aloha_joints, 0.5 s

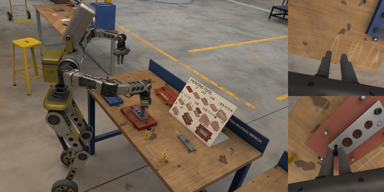R joints 93 35 -106 78 -84 77 -136, 527 -201 87, 0 0 -100, 4 100 0, 11. L joints 118 77 -112 113 -82 93 -25, 375 359 192, 0 0 -100, -87 -50 0, 22. Torso joints 417. Base. Camera 322 -1542 1032, 13 85 -51, 99 -9 10
[2.065, 1.346, -1.956, 1.978, -1.438, 1.615, -0.435, 0.20, 1.628, 0.604, -1.852, 1.363, -1.474, 1.337, -2.365, 0.10, 0.417, 0.000, 0.000, 0.000]

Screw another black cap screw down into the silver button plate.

[2.069, 1.346, -1.954, 1.977, -1.434, 1.620, -0.435, 0.20, 1.619, 0.589, -1.871, 1.337, -1.452, 1.320, -2.381, 0.00, 0.415, 0.000, 0.000, 0.000]
